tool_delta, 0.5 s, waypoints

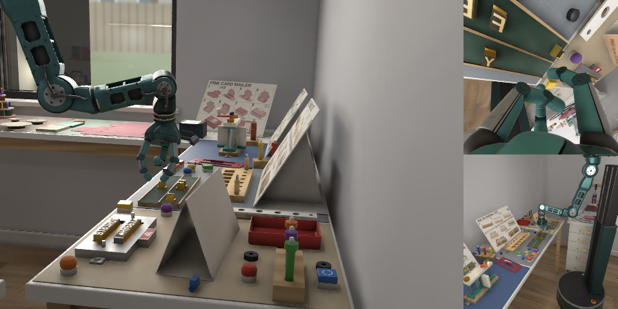R -185 305 1166, -6 90 -43, -9 -43 -90, 32, tips 0 30 107, 19 11 152, -19 11 153. Base. Camera 372, 1 20 98, 100 -4 0

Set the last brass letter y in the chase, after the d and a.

R494419470501502502500t500500499i500500500m499500500
